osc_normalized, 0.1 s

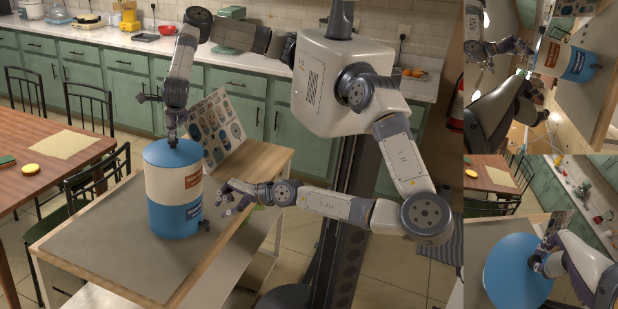R 515 -170 1174, 0 -1 -100, -16 -99 1, 15, tips 15 32 124, 24 61 126, 6 62 126, -10 40 66, -21 39 60. L 436 139 1081, 65 -17 -74, -16 92 -35, 13, tips 15 -28 124, 15 -67 126, 6 -44 74, -10 -40 66, -22 -39 59. Base. Camera 722 1020 1776, -29 -82 -49, -95 32 3

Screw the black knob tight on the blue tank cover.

[0.000, 0.000, 0.000, 0.000, 0.000, 0.000, 0.74, 0.001, -0.012, -0.002, 0.000, 0.011, -0.007, -0.004, 0.010, -0.005, 0.000, 0.000, 0.000, 0.000, 0.000, 0.000, 0.000, 0.000, 0.000, 0.000, 0.000, 0.000, 0.74, 0.000, 0.000, 0.000, 0.000, 0.000, 0.000, 0.000, 0.000, 0.000, 0.000, 0.000, 0.000, 0.000, 0.000, 0.000, 0.000, 0.000, 0.000]
